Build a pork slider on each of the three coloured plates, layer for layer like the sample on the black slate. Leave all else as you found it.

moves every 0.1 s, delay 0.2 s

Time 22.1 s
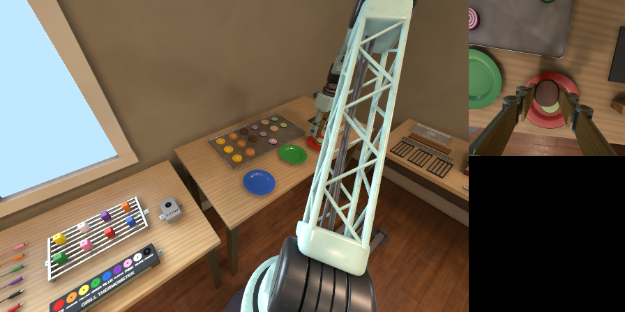C544 R619675479500600500582500557051e583516394

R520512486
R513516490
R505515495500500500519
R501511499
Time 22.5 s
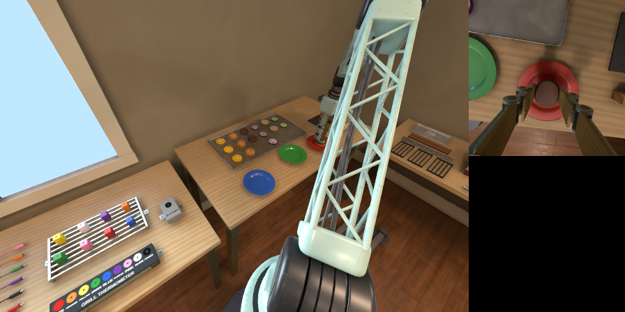C544 R627679473500600500582500557051e589518392

hold
R500500500
hold
hold
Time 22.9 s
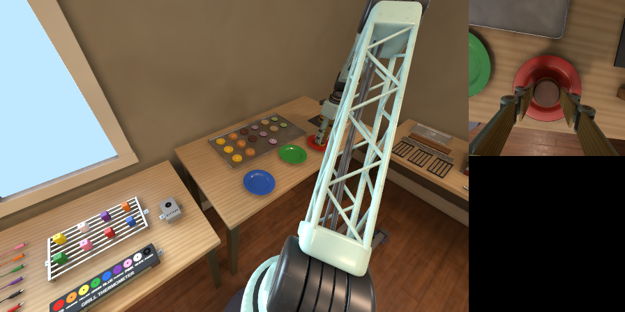C544 R627682472499600500582500557069e590519393

hold
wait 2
R500490500
R498479499500500500497
R485469496
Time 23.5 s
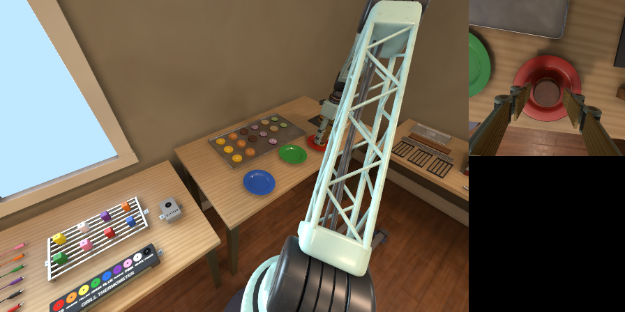C544 R627681472500600500582500557070e589518392

R470471493
R455481490
R447494487
R443503485
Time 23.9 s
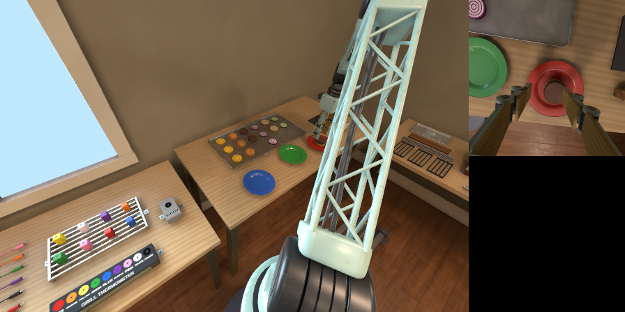C544 R617670470500600501582499557067e581507388

R442503485
R443502485
R443502486
R443503485
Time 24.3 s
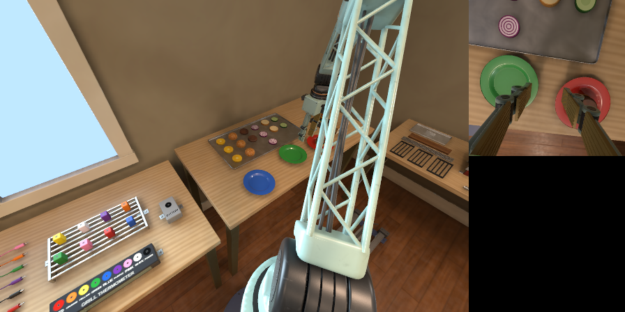C544 R593671464501600501582499557067e568500387

R443502485
R443503485
R443503485
R443503485
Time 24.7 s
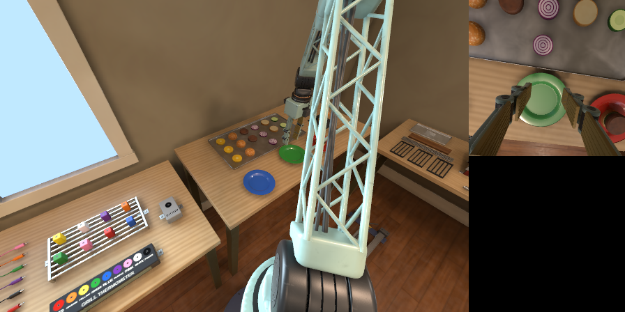C544 R569672458501600501582499557067e554495386

R443502486
R443503486
R442503486
R443503485
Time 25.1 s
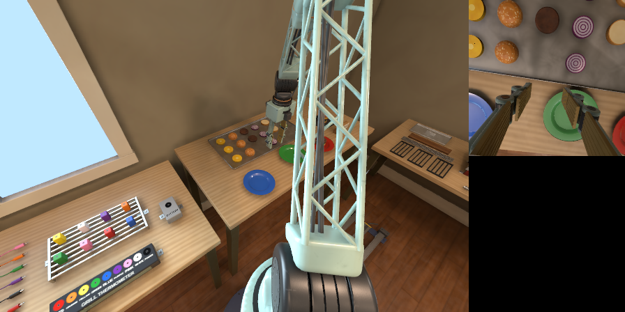C544 R545673452501600501582499557067e539492384

R442502485
R443502486
R444503485
R448504487
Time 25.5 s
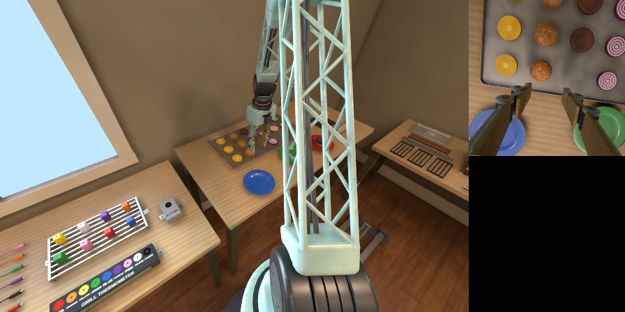C544 R522674446501600501582499557067e524490383

R454505488
R467507492
R480508495
R491505498
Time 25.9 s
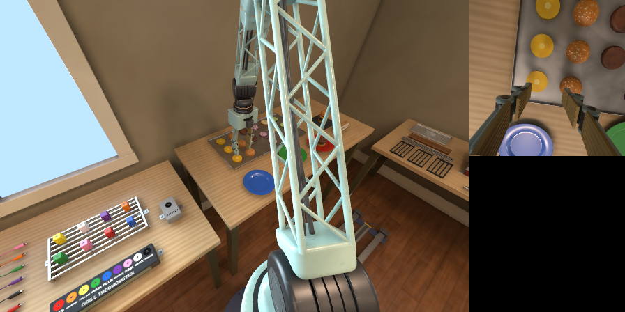C544 R503676441501600501582498557067e512490382

R497502500
hold
hold
R498510500
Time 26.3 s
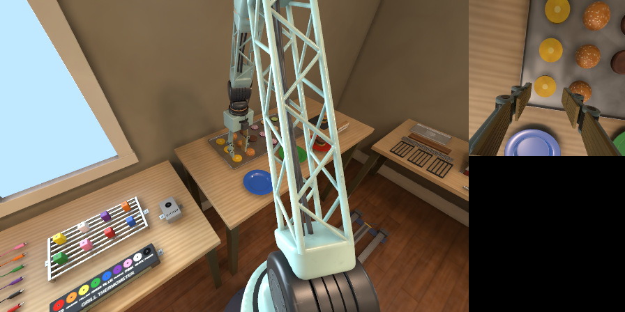C544 R500678441500600500582500557067e510491382

R495519499500500500500
R495527500
R498525499500500500486
R501517500
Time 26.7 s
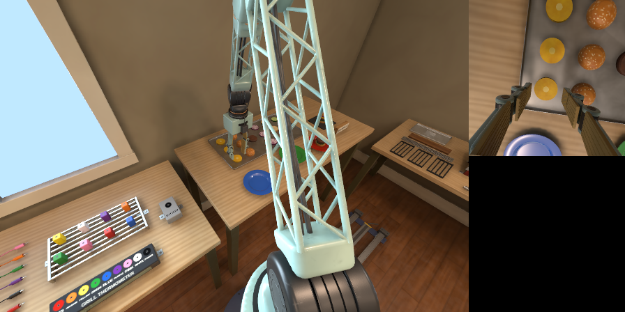C544 R499684440500600500582500557067e509495386

R501508500
hold
R499500500500500500497
hold
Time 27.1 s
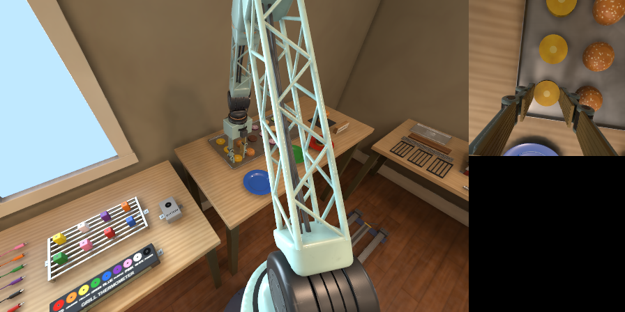C544 R499689440500600500582500557054e508498389

hold
hold
hold
R500491500
R502480500
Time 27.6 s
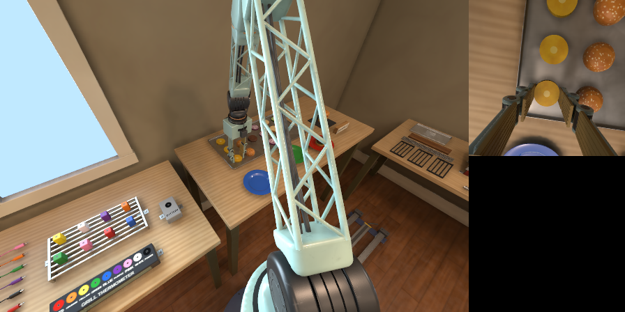C544 R499689440500600500582500557052e508498389

R512470503
R523469508
R538478513
R548490516500500500500
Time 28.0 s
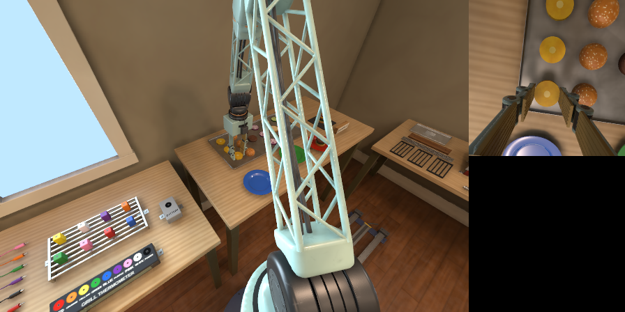C544 R502680441500600500582500557052e513492383

R555498518
R555499518
R555497518
R555498518
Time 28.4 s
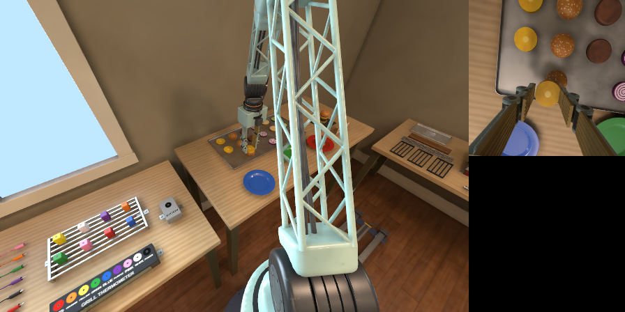C544 R522675448499600500582501557052e527492385

R555497518
R554498518
R554498517
R555498518
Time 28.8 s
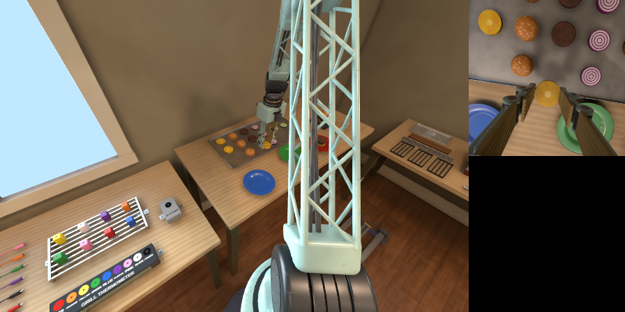C544 R545674455498600500582502557052e542494387

R555498518
R554498518
R554498518
R555498518
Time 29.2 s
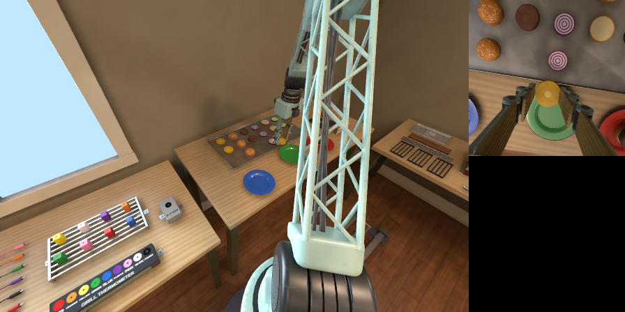C544 R567673462498600499582502557052e555499389

R555498518
R554499518
R554498518
R554498518
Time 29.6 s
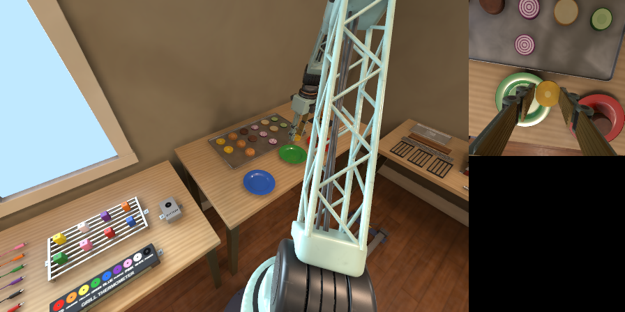C544 R590672469498600499582502557052e568505391

R549498517
R542498515
R531499511
R520500507
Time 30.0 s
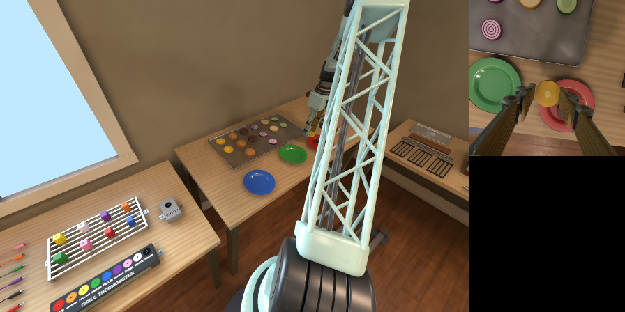C544 R611671476498600499582502557052e580512393

R509500503
R503500501
hold
hold
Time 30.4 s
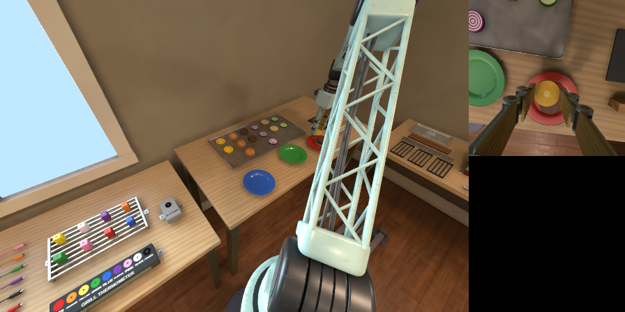C544 R619671479499600500582501557052e583515393

R506502495
R514503489
R521508485
R521512486
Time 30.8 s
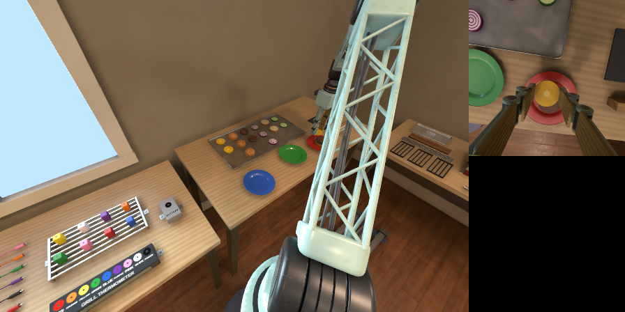C544 R621671477500600500582500557052e584514392

R514516491
R505515496500500500515
R500510499
hold
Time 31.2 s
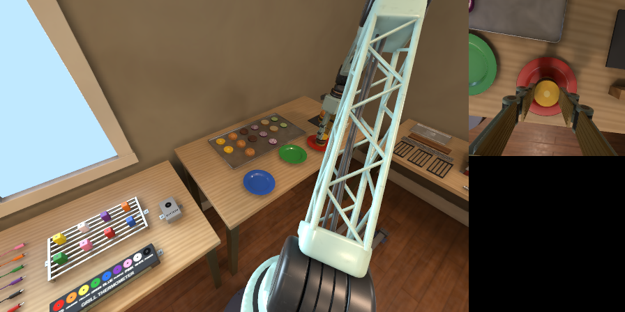C544 R627676473499600500582500557052e589516391

hold
R500500500
hold
hold
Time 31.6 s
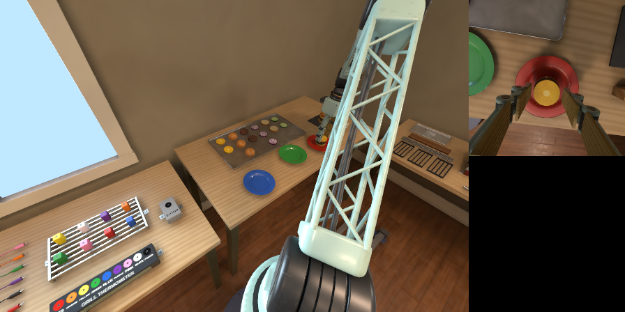C544 R627678473500600500582500557067e589517392

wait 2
R499491500
R494482501
R478479502
R460485503
R448495503
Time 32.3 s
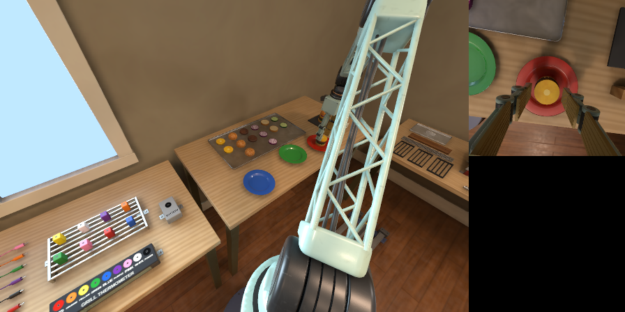C544 R626673473500600501582500557067e586513390

R444501503
R443506503
R442507504
R443507504
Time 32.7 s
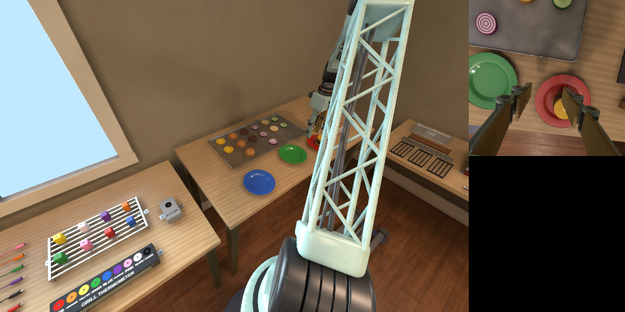C544 R604672474501600501582499557067e572508392

R443506504
R443507503
R444506503
R449506503
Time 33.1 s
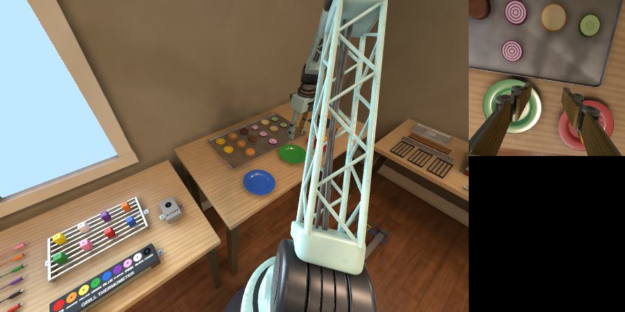C544 R581675476501600500582499557067e558507395

R456505503
R469503502
R480502501
R491501500
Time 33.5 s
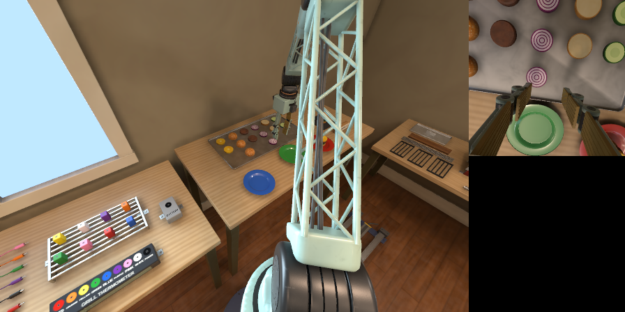C544 R560677477501600500582499557067e547507397

hold
hold
hold
R497510501
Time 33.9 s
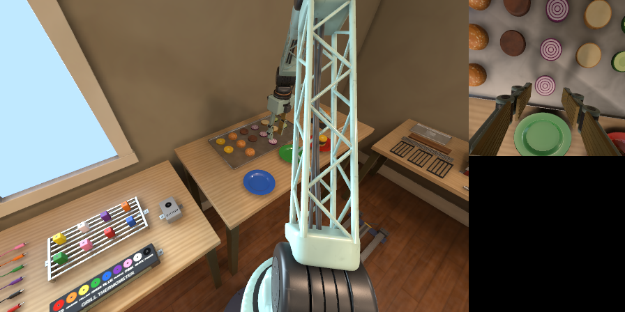C544 R557677477500600500582500557067e546507397

R495520501
R496527501
R498525500500500500483
R500517500
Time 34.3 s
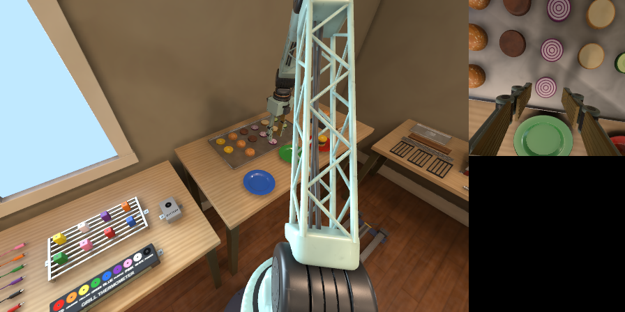C544 R556683477500600500582500557067e546511400

R500508500
R500501499
hold
hold
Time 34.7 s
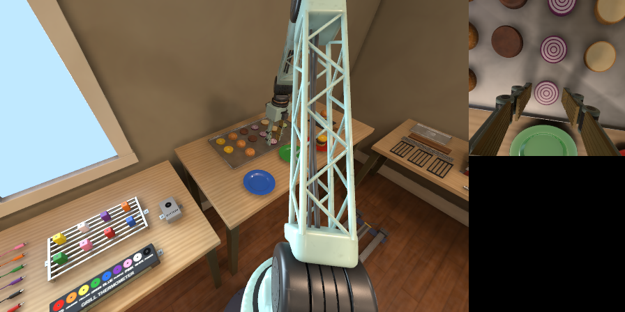C544 R556689478500600500582500557064e546514402

hold
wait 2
R500492500
R503483500
R515472501
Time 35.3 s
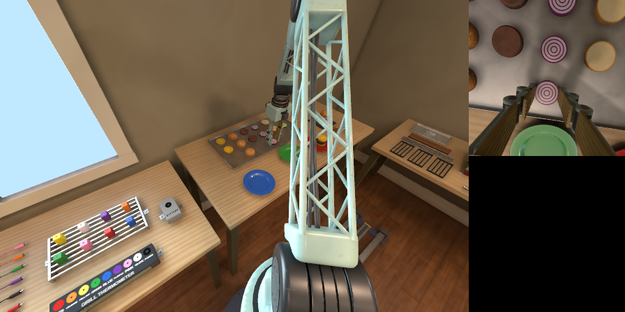C544 R555689477500600500582500557050e546513402

R529470501
R543476501
R551486501
R554492503
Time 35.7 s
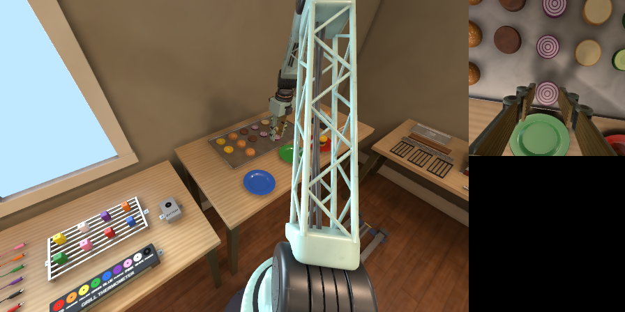C544 R563678478500600500582500557050e552507397

R555492501
R555491502
R554492501
R554493502
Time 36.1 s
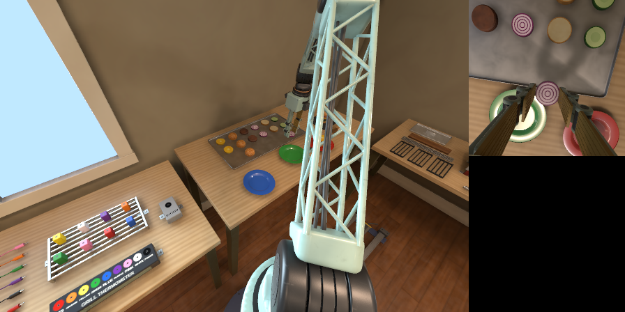C544 R586673478499600500582501557050e566509395

R553493501
R548493501
R540493501
R529495501
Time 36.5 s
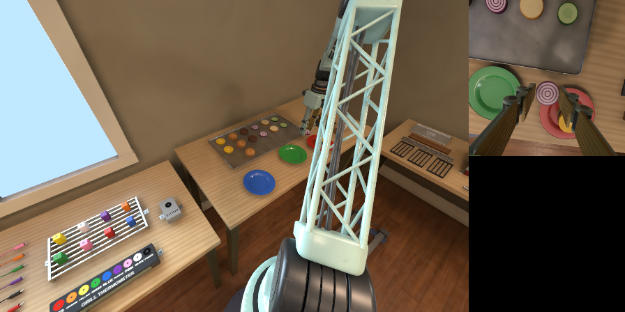C544 R608670478499600500582501557050e578512393

R519498501
R509499500
hold
R499500500
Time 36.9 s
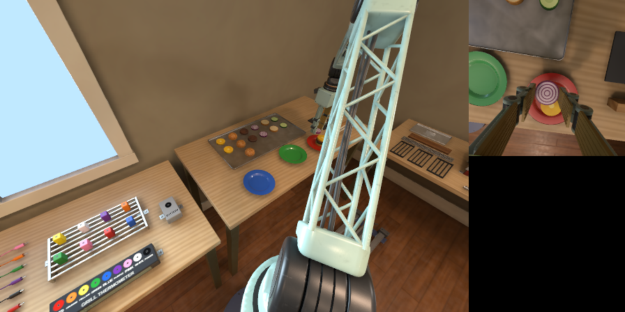C544 R619669479499600500582501557050e583513392

hold
hold
hold
R507501495
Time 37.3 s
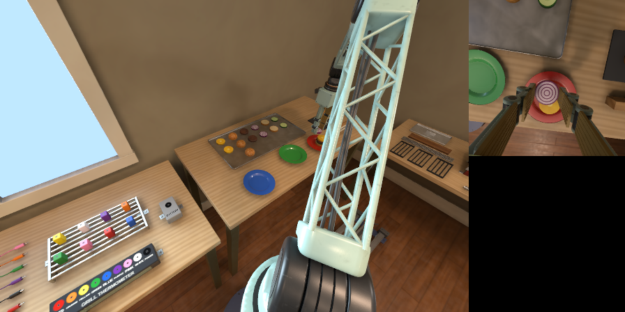C544 R619669479500600500582500557050e582513392

R515503489
R520508485
R520512486
R513515490
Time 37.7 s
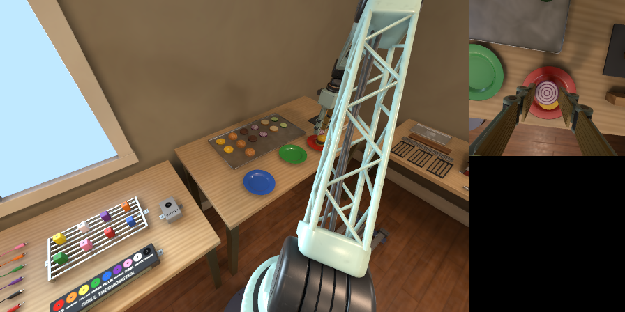C544 R624670475500600500582500557050e585513391

R506515496500500500514
R501510499
R501505500
hold
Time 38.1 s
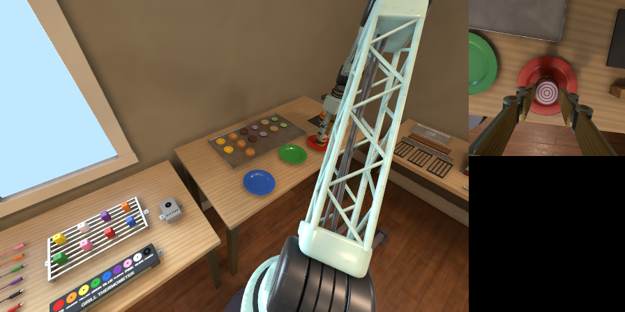C544 R627676472499600500582501557051e589515391

hold
hold
hold
hold
hold
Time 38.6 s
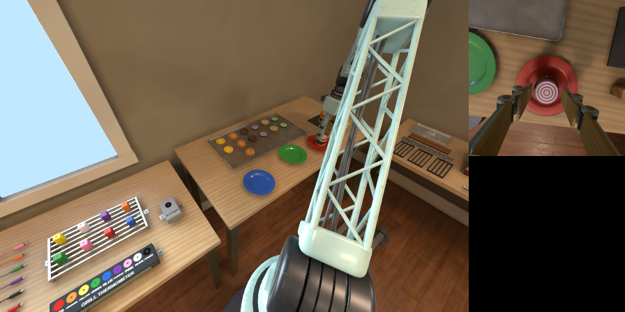C544 R628676473500600500582500557064e588516391

R498490500
R494480499500500500507
R478476495
R460483492
R447493491
